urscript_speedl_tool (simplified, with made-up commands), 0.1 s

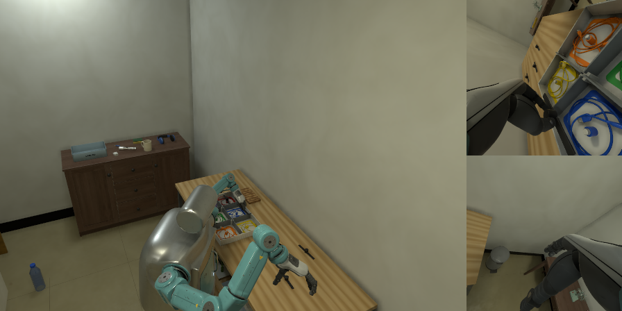R 223 867 751, 0 100 0, 98 0 -22, 96, tips 15 -12 123, 21 106 124, 4 106 125. L 102 1314 1782, 30 94 19, -56 1 83, 7, tips 15 -31 124, 16 -61 125, 7 -45 63. Base. Camera 1406, 1 46 89, 100 -3 0

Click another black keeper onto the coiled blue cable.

right: speedl(in_tool([0.000, 0.000, 0.000, 0.00, 0.00, 0.00]), a=5)
right: rq_move(0)
right: set_thumb([0.000, 0.000, 0.000])
right: set_index([0.000, 0.000, 0.000])
right: set_middle([0.000, 0.000, 0.000])
left: speedl(in_tool([0.065, 0.110, 0.028, 0.03, 0.01, 0.11]), a=5)
left: rq_move(255)
left: set_thumb([0.000, 0.000, 0.000])
left: set_index([0.000, 0.000, 0.000])
left: set_middle([0.000, 0.000, 0.000])
set_base([0.000, 0.000, 0.00])
